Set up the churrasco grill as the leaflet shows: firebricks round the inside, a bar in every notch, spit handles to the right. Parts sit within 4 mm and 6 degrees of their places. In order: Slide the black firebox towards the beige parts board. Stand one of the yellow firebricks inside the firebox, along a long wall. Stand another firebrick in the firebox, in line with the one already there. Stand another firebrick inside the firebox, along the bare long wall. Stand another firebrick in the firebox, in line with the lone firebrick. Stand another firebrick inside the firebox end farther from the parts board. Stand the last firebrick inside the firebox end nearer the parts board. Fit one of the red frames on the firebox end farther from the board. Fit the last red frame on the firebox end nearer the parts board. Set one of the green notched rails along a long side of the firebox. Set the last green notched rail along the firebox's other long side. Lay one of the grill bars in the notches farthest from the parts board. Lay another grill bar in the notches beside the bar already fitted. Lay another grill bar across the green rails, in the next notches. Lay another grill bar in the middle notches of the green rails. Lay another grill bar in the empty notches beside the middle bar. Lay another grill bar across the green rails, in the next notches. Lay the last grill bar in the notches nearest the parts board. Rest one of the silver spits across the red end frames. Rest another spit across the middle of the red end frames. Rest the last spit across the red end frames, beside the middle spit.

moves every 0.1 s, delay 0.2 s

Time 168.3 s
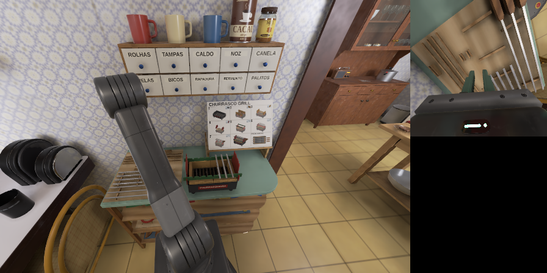C538 R419659399500600500473501404018e445536339

R452519491500484501500
R454520490500485501500
R461519491500488501500
R473516494500492501500
R485510496500495501500
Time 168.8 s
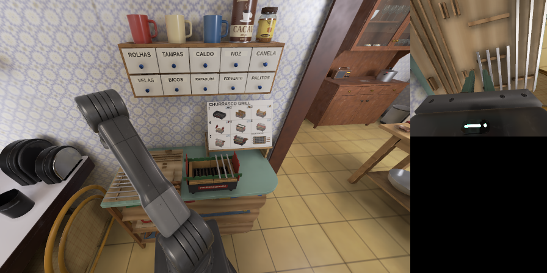C538 R393670395501600500503500400018e429548339

hold
hold
hold
hold
hold
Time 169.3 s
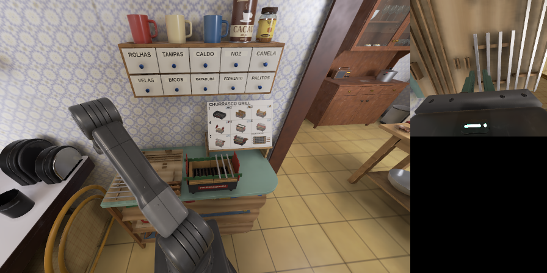C538 R387674393500600500509500400018e426550339

hold
R502499500
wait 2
R502499499
hold
R501500499
R501509500
